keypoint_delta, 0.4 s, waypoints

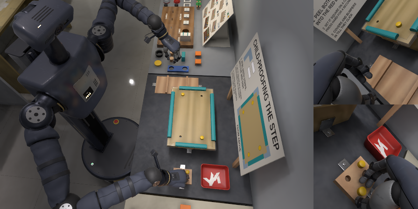R 25 1007 210, 0 100 0, 99 0 15, 24, tips 15 27 125, 24 66 125, 7 66 125, -10 40 66, -21 39 60. L 23 834 817, 0 100 0, -85 0 53, 25, tips 15 -27 124, 24 -67 126, 6 -67 125, -10 -40 66, -22 -39 59. Base. Camera 1035, -6 85 53, 100 7 0

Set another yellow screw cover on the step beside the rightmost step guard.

R498502500511501501494500497t500506499i500496500m499496500r500500499l500500500 L500500500504500498496500503t500500500i500500500m500501500r500500500l500500500 B500500500
